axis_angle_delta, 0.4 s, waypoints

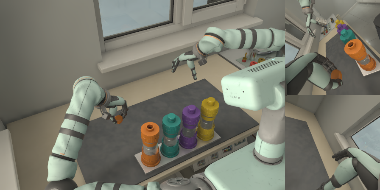R 526 -84 270, 0 0 -100, 89 45 0, 81, tips 12 -10 103, 18 87 105, 4 90 105. L 454 241 238, 0 1 -100, -34 94 1, 24, tips 13 -20 104, 18 -57 105, 3 -56 105. Base. Camera -157 447 886, 68 -34 -65, -46 -89 -3

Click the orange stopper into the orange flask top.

right position: 0.0 0.0 0.0; thumb: 0.0 0.0 0.0; index: 0.0 0.2 -0.1; middle: 0.0 0.0 0.0
left position: -5.1 -6.8 1.6; rotation: -0.96 0.24 -0.15 0.5; gripper: 0.9; thumb: 0.1 -0.9 -0.2; index: -0.1 0.6 -0.1; middle: 0.0 0.3 -0.1
base: 0.0 0.0 0.0
